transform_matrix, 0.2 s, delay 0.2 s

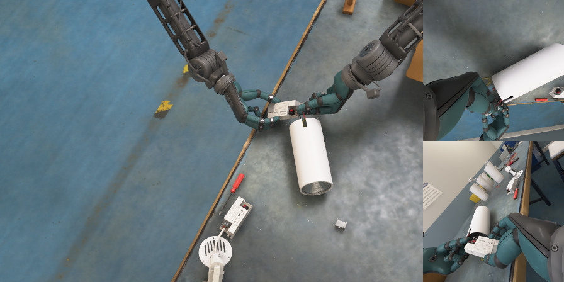R 469 210 38, -32 93 -17, 93 28 -23, 34, tips 16 21 124, 25 70 125, 7 70 125, -10 44 56. L 464 283 78, 58 -79 -17, 13 -11 98, 0, tips 11 -41 125, 17 -48 125, 7 -44 68, -10 -41 60. Base. Camera 1242 498 1352, -42 -27 -87, -42 90 -8
right matrix: 0.164 0.933 -0.319 0.469 0.235 0.277 0.932 0.210 0.958 -0.228 -0.174 0.038; gripper: 0.034; thumb: 0.016 0.021 0.124; index: 0.025 0.070 0.125; middle: 0.007 0.070 0.125; ring: -0.010 0.044 0.056
left matrix: 0.802 0.132 0.583 0.464 0.597 -0.113 -0.795 0.283 -0.039 0.985 -0.169 0.078; gripper: 0.000; thumb: 0.011 -0.041 0.125; index: 0.017 -0.048 0.125; middle: 0.007 -0.044 0.068; ring: -0.010 -0.041 0.060
base: 0.000 0.000 0.000

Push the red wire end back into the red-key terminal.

right matrix: 0.128 0.931 -0.341 0.470 0.332 0.284 0.900 0.207 0.935 -0.229 -0.273 0.045; gripper: 0.019; thumb: 0.021 0.060 0.109; index: 0.022 0.049 0.118; middle: 0.006 0.052 0.118
left matrix: 0.803 0.133 0.581 0.460 0.595 -0.111 -0.796 0.288 -0.041 0.985 -0.168 0.078; thumb: 0.015 -0.049 0.123; index: 0.018 -0.044 0.123; middle: 0.007 -0.044 0.067
